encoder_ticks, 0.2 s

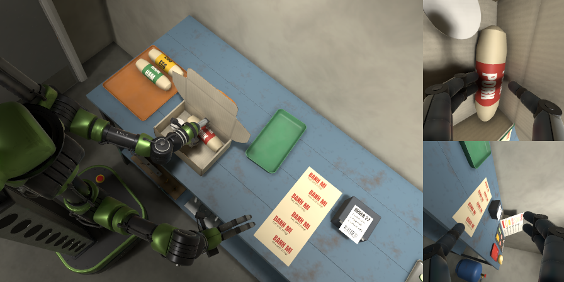R joints 68 -6 125 22 -98 -42, 373 -574 1040, 89 -31 -34, 33 -11 94, 100, tips 0 -59 146, 12 58 146, -12 58 146. L joints -58 22 63 -79 -60 -91, 547 -216 904, 62 2 -78, 78 3 62, 50, tips 0 34 145, 12 -33 146, -12 -34 146. Torso joints 687. Base. Camera 140 -578 2071, 32 24 -92, 74 -67 8
2824,1975,3475,2302,938,1570,100,0,-59,146,12,58,146,-12,58,146,1384,2304,2769,1145,1368,1008,50,0,34,145,12,-33,146,-12,-34,146,687,0,0,2048

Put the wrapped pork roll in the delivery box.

2824,1975,3475,2302,938,1570,100,0,-60,145,12,58,146,-12,58,146,1384,2305,2765,1140,1365,1012,51,0,34,145,12,-33,147,-12,-34,147,687,0,0,2048
